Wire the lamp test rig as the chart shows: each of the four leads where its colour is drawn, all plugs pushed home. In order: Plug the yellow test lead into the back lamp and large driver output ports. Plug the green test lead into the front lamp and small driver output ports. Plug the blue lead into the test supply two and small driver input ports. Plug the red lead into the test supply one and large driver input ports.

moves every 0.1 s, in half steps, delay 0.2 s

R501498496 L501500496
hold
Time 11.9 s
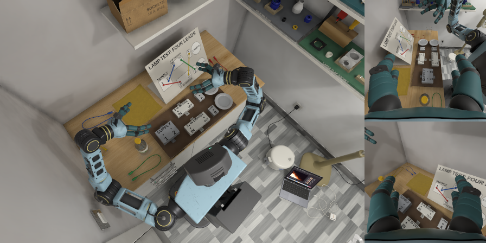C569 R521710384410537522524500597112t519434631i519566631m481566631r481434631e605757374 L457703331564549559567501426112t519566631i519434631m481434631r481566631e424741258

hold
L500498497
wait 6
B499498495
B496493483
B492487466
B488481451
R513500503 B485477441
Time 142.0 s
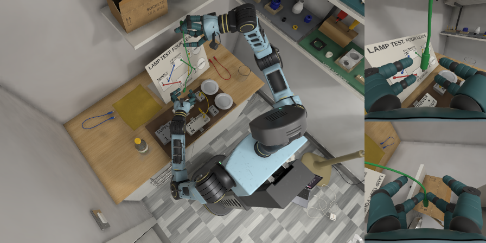C569 R505648392406534504465406493066t519459631i519541631m481509627r481491627e599692398 L507745387515511598599500485050t519535618i519468618m481471616r481529617e504772263

hold
L501498496m500499500r500501500
L500498490
L499496479
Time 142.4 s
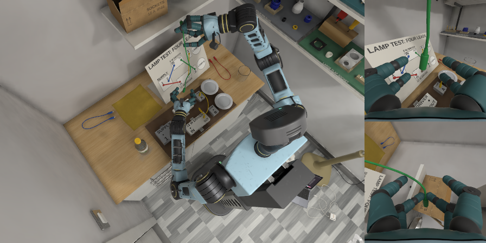C569 R505648392406534504465406493066t519459631i519541631m481509627r481491627e599692398 L507745387515511598599500485059t519538620i519462620m481463620r481537620e504772263

L497492462
L494488444497500500500
L494484434489500501500
L492478433482500504500
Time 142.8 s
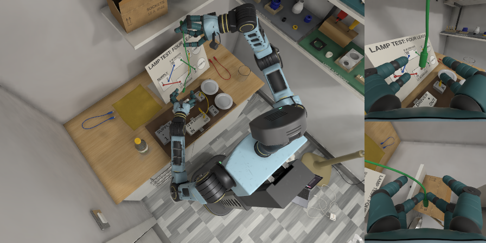C569 R505648392406534504465406493066t519459631i519541631m481509627r481491627e599692398 L507744383514511598599500486059t519538620i519462620m481462620r481538620e504772260

L492474433476500504500
L491474437476500504500
L494478449482500504500
L496484466489500501500
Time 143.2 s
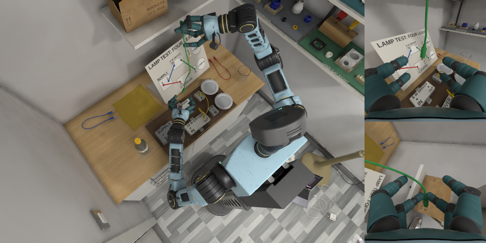C569 R505648392406534504465406493066t519459631i519541631m481509627r481491627e599692398 L505741372514520597599500486059t519538620i519462620m481462620r481538620e500770253

L501492483
hold
L502498497
hold
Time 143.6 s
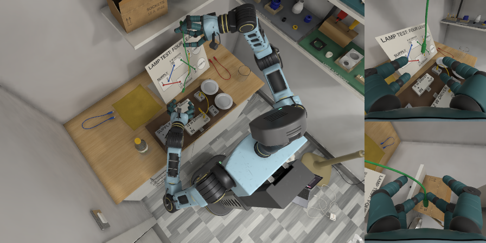C569 R505648392406534504465406493066t519459631i519541631m481509627r481491627e599692398 L504739365514528595599500486059t519538620i519462620m481462620r481538620e497767250

hold
Lt500495506i500505504m500505504r500495504
Lt500493507
Lt500496507i500505504m500505504r500495504
Lt500504505i500506503m500506503r500494503
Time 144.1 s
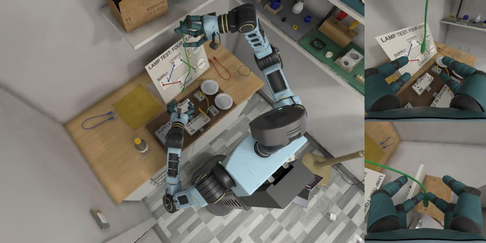C569 R505648392406534504465406493066t519459631i519541631m481509627r481491627e599692398 L504738364514528595599500486056t519536623i519464621m481464622r481536622e497767250

Lt500509504i500504503m500506503r500494503
Li500502503m500506503r500494503
Li500499503m500506503r500494503
Lt500501501i500497503m500506503r500494503
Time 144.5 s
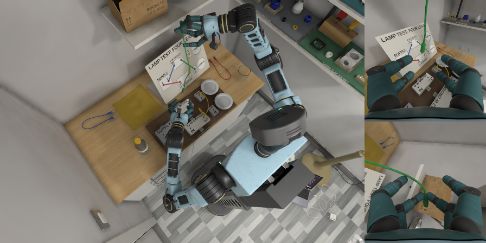C569 R505648392406534504465406493066t519459631i519541631m481509627r481491627e599692398 L504738364514528595599500486054t519539630i519469625m481471626r481530626e497767250

Li500496503r500496503
Li500495502m500501502r500499502
Li500494502m500499502r500501502
Li500494502m500498502
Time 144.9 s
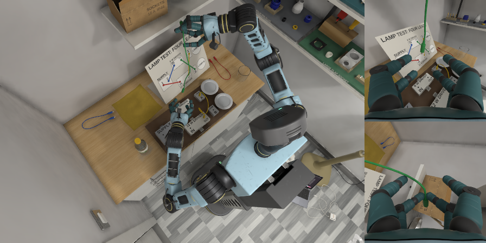C569 R505648392406534504465406493066t519459631i519541631m481509627r481491627e599692398 L504738364514528595599500486059t519541631i519466629m481476629r481524629e497767250

Li500495502
L503498500
L503492502i500498500
L502482507500500503500
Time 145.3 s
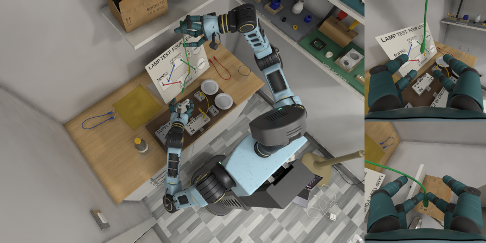C569 R505648392406534504465406493066t519459631i519541631m481509627r481491627e599692398 L504738364514528595599500486065t519541631i519460631m481474631r481525631e497767250

L502468520502500507500
L505456532501502511500
L507456546503502515500
L511462554504500518500
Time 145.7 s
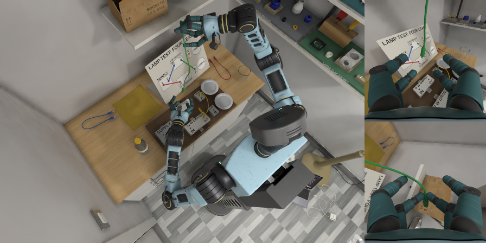C569 R505648392406534504465406493066t519459631i519541631m481509627r481491627e599692398 L504735367513528595599502486067t519541631i519458631m481474631r481525631e495767253

L511480560503500515500
L513492561503500512500
L510502549
L507504533
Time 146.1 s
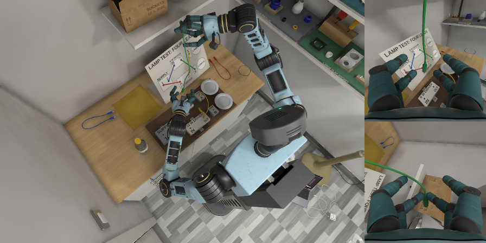C569 R505648392406534504465406493066t519459631i519541631m481509627r481491627e599692398 L505729377511528595598512485067t519541631i519458631m481474631r481525631e492765266

L503504515
hold
hold
hold
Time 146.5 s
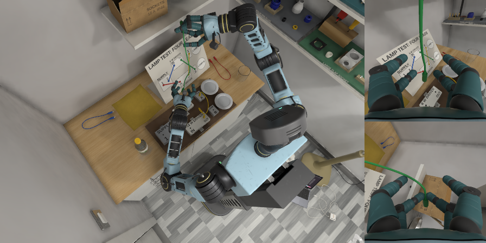C569 R505648392406534504465406493066t519459631i519541631m481509627r481491627e599692398 L506730383510528596598514485067t519541631i519458631m481474631r481525631e493764273

hold
L502504507
L502508514
L503508512
hold
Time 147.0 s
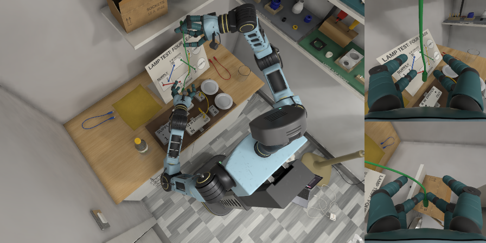C569 R505648392406534504465406493066t519459631i519541631m481509627r481491627e599692398 L506730384510527596598514485067t519541631i519458631m481474631r481525631e493764273

hold
L501498498
hold
Lm500507500r500492500
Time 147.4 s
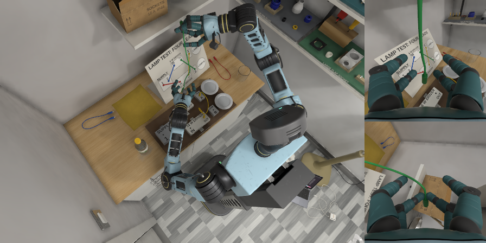C569 R505648392406534504465406493066t519459631i519541631m481509627r481491627e599692398 L507731385510527596598514485067t519541631i519458631m481474631r481525631e493765274

Lm500513498r500486497
Lm500516495r500484495
Lm500516494r500484494
Lm500515493r500485493
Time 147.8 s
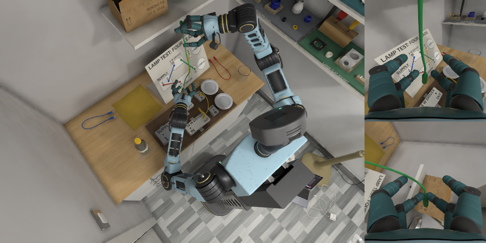C569 R505648392406534504465406493066t519459631i519541631m481509627r481491627e599692398 L506731386510527596598514485067t519541631i519458631m481482630r481517630e493765274

Lm500515493r500486493
Lm500514492r500486492
Lr500486492
hold
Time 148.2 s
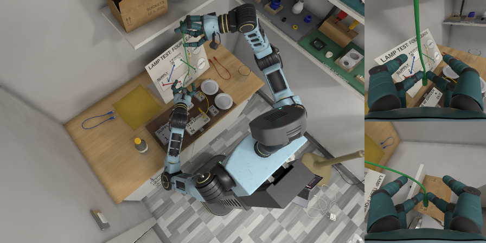C569 R505648392406534504465406493066t519459631i519541631m481509627r481491627e599692398 L506731386510527596598514485067t519541631i519458631m481491627r481508626e493765274

hold
Lm500494498r500507499
Lr500506498
Lm500494498r500506498
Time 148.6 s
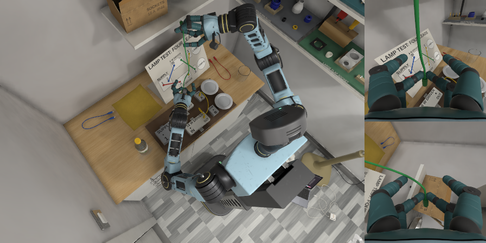C569 R505648392406534504465406493066t519459631i519541631m481509627r481491627e599692398 L506731386510527596598514485067t519541631i519458631m481491626r481508626e493765274

Lm500491500r500510501
Lm500487504r500514504
Lm500493504r500508504
Lm500497503r500504503
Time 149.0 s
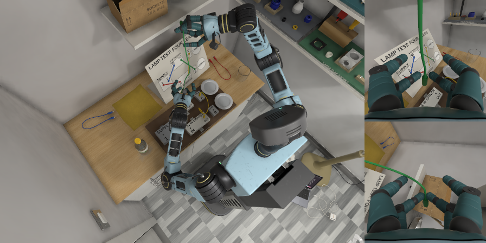C569 R505648392406534504465406493066t519459631i519541631m481509627r481491627e599692398 L506731386510527596598514485067t519541631i519458631m481483625r481517625e493765274

Lm500499503r500501503
Lm500498503r500502503
hold
hold
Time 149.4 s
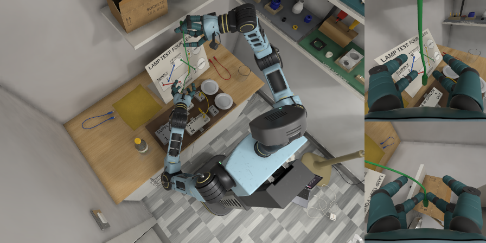C569 R505648392406534504465406493066t519459631i519541631m481509627r481491627e599692398 L506731386510527596598514485067t519541631i519458631m481477629r481524629e493765274

L499498494
L499498492
hold
L501498496
hold
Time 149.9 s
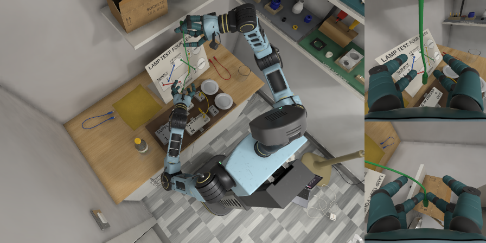C569 R505648392406534504465406493066t519459631i519541631m481509627r481491627e599692398 L506731385510527596598514485067t519541631i519458631m481475631r481525631e493765274

hold
Lm500507502r500492501
Lm500516495r500484495
Lm500516495r500484495
Lm500516494r500484494
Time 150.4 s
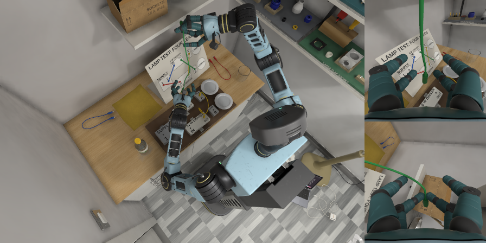C569 R505648392406534504465406493066t519459631i519541631m481509627r481491627e599692398 L506731385510527596598514485067t519541631i519458631m481476631r481524631e493765274

Lm500515493r500485493
Lm500514492r500486492
Lm500514492r500486492
hold
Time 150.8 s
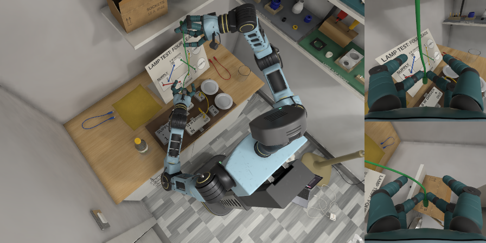C569 R505648392406534504465406493066t519459631i519541631m481509627r481491627e599692398 L506731385510527596598514485067t519541631i519458631m481491627r481509627e493765274

Lm500514493
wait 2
R508508499497498500500 L501498496502498497500
R519520502494496498500 L501498496506498492500
R536544506485494496500 L506500502514496483500
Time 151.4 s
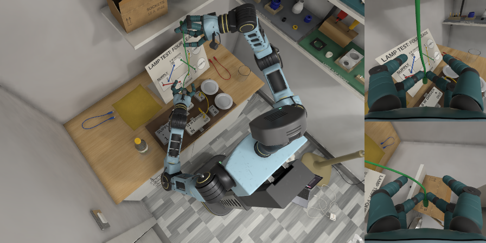C569 R505648392406534504465406493066t519459631i519541631m481509627r481491627e599692398 L506731385510527596598514485067t519541631i519458631m481491627r481509626e493765274

R549564509478492493500 L514502508519494476500
R558584510472490490500e551568525 L519504518524490470500
R560598512467488487500e557576522 L523508523525490469500
R557604509463488486500e559580516 L522512527525490469500e544524502
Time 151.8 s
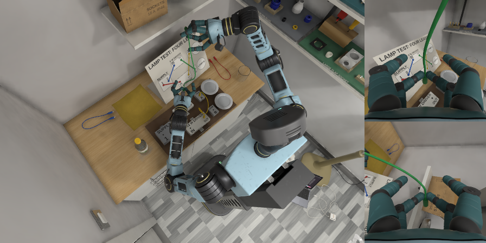C569 R511657393407537497463407501066t519459631i519541631m481509627r481491627e603698401 L507731386510518598599504489067t519541631i519458631m481491627r481509626e497768272

R553608507460488486500 L519518528524492473500e565524498
R550610504457490486500 L510526526522494479500
R552610503456490488500 L503532525520498488500
R553610504453492491500 L494538523513502500500
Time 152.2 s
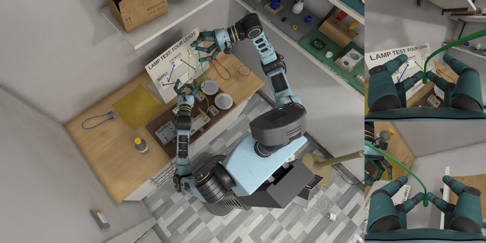C569 R521676395410541482456412519066t519459631i519541631m481509627r481491627e614712404 L510733391507502600599487494067t519541631i519458631m481491627r481509626e507773272

R553610504453492496500 L484544520507504511500
R553608504453494498500 L472548516499506520500
R556608501453496501500 L467550512494508526500
R558604500452498506500 L464548507491508531500
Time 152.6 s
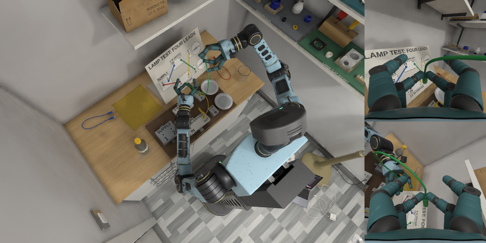C569 R530695396413536467452422540066t519459631i519541631m481509627r481491627e627728402 L509740396508495600599488492067t519541631i519458631m481491627r481509626e509774271

R560602499453498508500 L465548505488508534500
R561598500453500511500 L466548504485510534500
R564596500453502514500 L466548504485510534500
R565598498452506515500 L470552502484510533500
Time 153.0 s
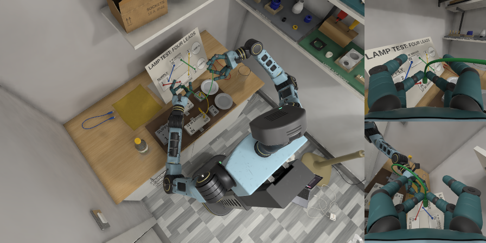C569 R541713396412522458455435561066t519459631i519541631m481509627r481491627e643744393 L503749398513502599599507487067t519541631i519458631m481491627r481509626e496767269

R567600497451510517500 L474552500484508530500
R565604493452514515500 L483554499483506525500
R561606490452518513500 L492554497485504519500
R551610484452524506500 L507554495487502507500
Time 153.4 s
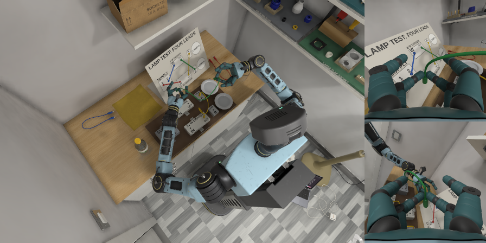C569 R552730396409499459464452580066t519459631i519541631m481509627r481491627e655757374 L498759399517515597595524480067t519541631i519458631m481491627r481509626e484758269

R540614478453530498500 L519554492490500497500
R524616473454536487500 L533550490491498485500
R506614469457542476500 L540544488495496478500
R486608466464546469500 L547538486497496472500
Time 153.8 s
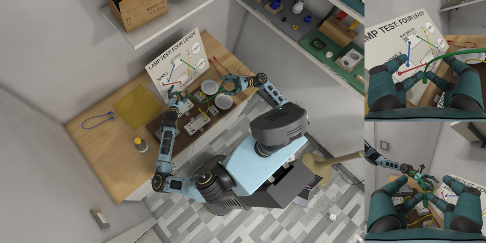C569 R561750394404486476480477595066t519459631i519541631m481509627r481491627e661765350 L500770399517523596594526477067t519541631i519458631m481491627r481509626e483757269

R472600465469546465500 L548534487499494469500
R462592465476540469500 L547532492499494469500
R458582466484532475500e512490489 L544528496500494472500
R464560474492520484500 L534522499501496480500
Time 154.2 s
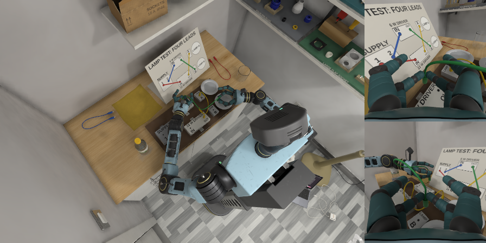C569 R558770389400502505505501600067t519459631i519541631m481509627r481491627e666764333 L508777397519521596597509479067t519541631i519458631m481491627r481509626e491764268

R474540482 L523516500500496487500
R487520490
R495508493
hold
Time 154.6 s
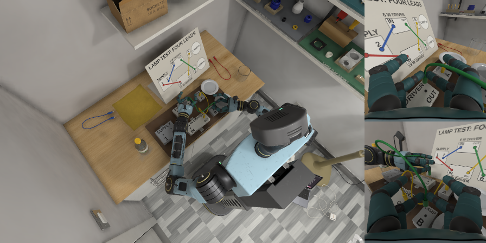C569 R552780386402511516517505598067t519459631i519541631m481509627r481491627e666763331 L513780397518519596598498482067t519541631i519458631m481491627r481509626e498769267

hold
hold
R512514494504502495500 L500512490494502501500
R522528492506502492500 L500526484488502503500
R519528492 L501524486488502503500
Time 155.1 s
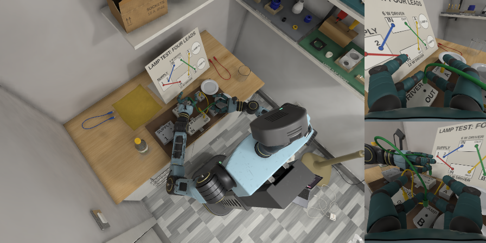C569 R551781385402512516517505598067t519459631i519541631m481509627r481491627e666763331 L514781397518519596598497482067t519541631i519458631m481491627r481509626e499769267

L502514491
R500508497 L501508498
R497508498 L500508503
R496510499 L500508503
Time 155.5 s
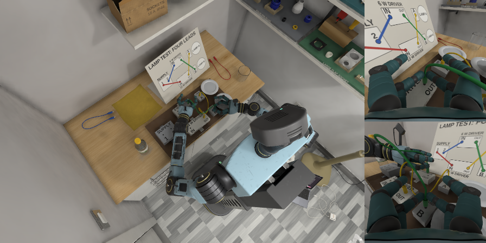C569 R554785384403515518518502598067t519459631i519541631m481509627r481491627e666763328 L514785395519525595598497481067t519541631i519458631m481491627r481509626e498769266

R496508499 L502508501
R494508498 L502508501
R497510498 L502508501
R498512499 L502510501
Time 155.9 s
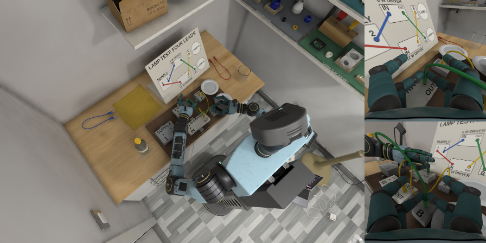C569 R553787385403515518518502598067t519459631i519541631m481509627r481491627e665763328 L514786396519526595598497481067t519541631i519458631m481491627r481509626e498769267

R501512498 L500512500
R503514500 L498514499
R502516501 L498516499
hold
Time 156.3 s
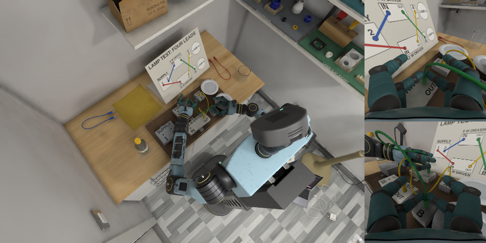C569 R553788384403514518518502598067t519459631i519541631m481509627r481491627e664764327 L514787396519525595598497481067t519541631i519458631m481491627r481509626e498769268

hold
hold
hold
hold
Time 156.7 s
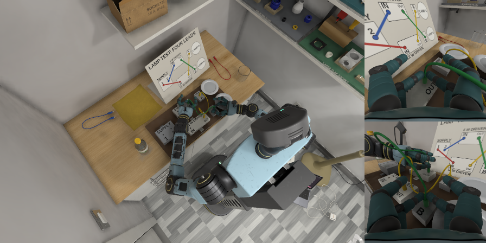C569 R553789384403514518518501598067t519459631i519541631m481509627r481491627e663765327 L514788396519525595598497481067t519541631i519458631m481491627r481509626e498769268

hold
R499506502 L500514500
R499508502 L500518500
R499510502 L500520500
R499512502 L498522499
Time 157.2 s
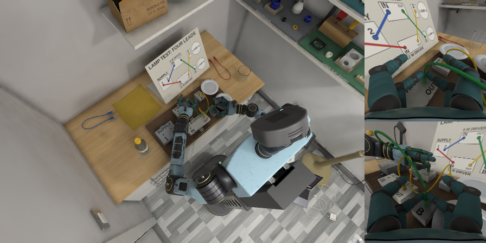C569 R553789384403514518518501598067t519459631i519541631m481509627r481491627e663765327 L514788396519525595598497481067t519541631i519458631m481491627r481509626e498769268

R500514503 L497518500
L499520502
R498514503 L499520502
R498514503
